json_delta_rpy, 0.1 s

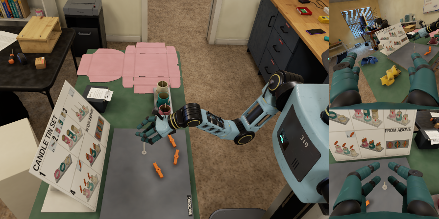R 589 -182 143, 82 -9 -57, -11 -99 0, 16, tips 19 -16 131, 19 16 131, -19 16 131, -19 -16 131. L 381 309 286, 82 -55 -16, -58 -78 -24, 112, tips 19 66 131, 19 -66 131, -19 -66 131, -19 66 131. Base. Camera 557 478 920, -5 -71 -70, -100 3 5

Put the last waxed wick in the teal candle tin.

{"right": {"position": {"x": 0.0, "y": -0.6, "z": -0.3}}}
